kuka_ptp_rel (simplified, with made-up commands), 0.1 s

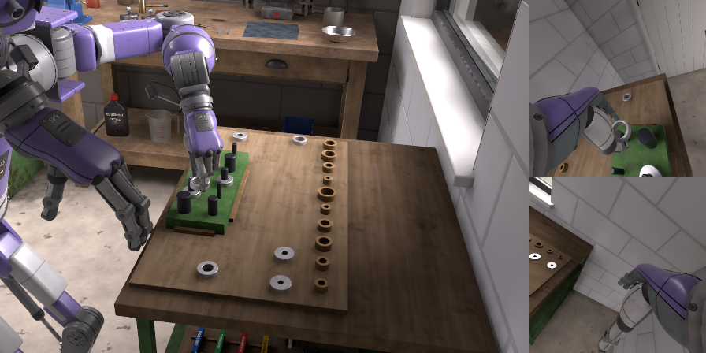R joints 29 116 21 112 104 -66 32, 457 -337 326, 0 0 -100, 100 0 0, 96, tips 15 -12 123, 21 106 124, 4 106 125, -13 107 122. L joints 116 60 -87 129 79 -56 17, 429 97 121, 0 0 -100, -58 82 0, 21, tips 15 -21 124, 15 -70 126, 7 -45 63, -10 -43 56. Torso joints 412. Base. Camera 742 -783 690, -17 84 -51, 97 22 4

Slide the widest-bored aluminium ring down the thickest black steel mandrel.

R: PTP_REL {A1 0.06, A2 -0.03, A3 -0.02, A4 0.02, A5 -0.01, A6 -0.03, A7 0.00}
L: PTP_REL {A1 -0.14, A2 -0.14, A3 0.03, A4 1.08, A5 -0.93, A6 -0.23, A7 1.43}
L: GRIP(6.0)
